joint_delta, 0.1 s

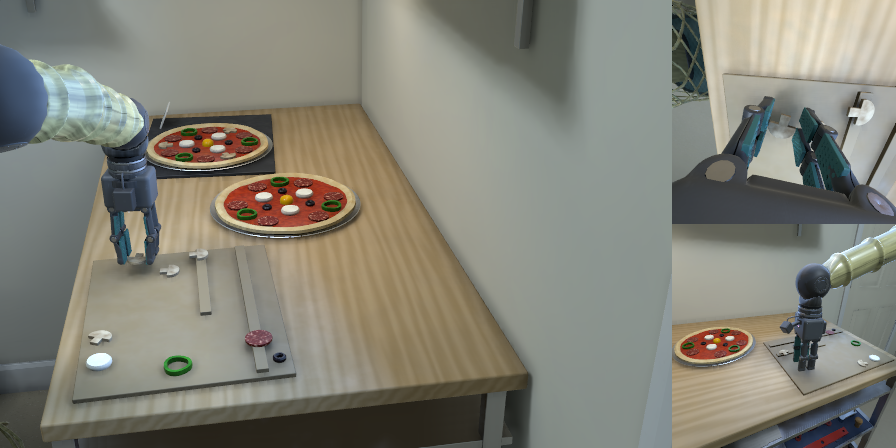R joints 120 35 60 128 103 67 5, 547 -60 48, 0 0 -100, 98 -19 0, 36. Torso joints 565. Camera 685 -1385 715, 14 89 -44, 99 -16 -1

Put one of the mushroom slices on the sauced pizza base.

R509476506474524499580499
